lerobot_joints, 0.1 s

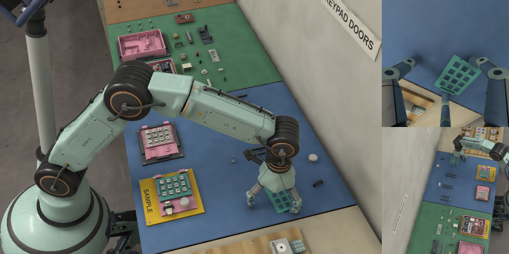R joints 22 21 80 6 66 -29, 526 -192 15, 1 0 -100, 100 10 1, 107, tips 0 -64 147, 52 30 147, -52 31 147. Torso joints 25. Base. Camera 239 -706 936, 10 66 -74, 97 -22 -6
{"j1.pos": 22.0, "j2.pos": 21.0, "j3.pos": 80.1, "j4.pos": 6.1, "j5.pos": 65.6, "j6.pos": -29.4, "grip.pos": 75, "thumb_x.pos": 0.0, "thumb_y.pos": -63.9, "thumb_z.pos": 146.8, "index_x.pos": 51.8, "index_y.pos": 29.7, "index_z.pos": 147.2, "middle_x.pos": -52.5, "middle_y.pos": 30.5, "middle_z.pos": 147.4, "t1.pos": 25.2, "forward.pos": 0.0, "left.pos": 0.0, "turn_left.pos": 0.0}

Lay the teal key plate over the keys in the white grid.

{"j1.pos": 22.0, "j2.pos": 21.1, "j3.pos": 80.1, "j4.pos": 6.1, "j5.pos": 65.6, "j6.pos": -29.4, "grip.pos": 63, "thumb_x.pos": 0.0, "thumb_y.pos": -64.0, "thumb_z.pos": 146.9, "index_x.pos": 45.8, "index_y.pos": 26.7, "index_z.pos": 148.2, "middle_x.pos": -47.5, "middle_y.pos": 26.5, "middle_z.pos": 148.4, "t1.pos": 25.2, "forward.pos": -0.2, "left.pos": 0.2, "turn_left.pos": 0.0}
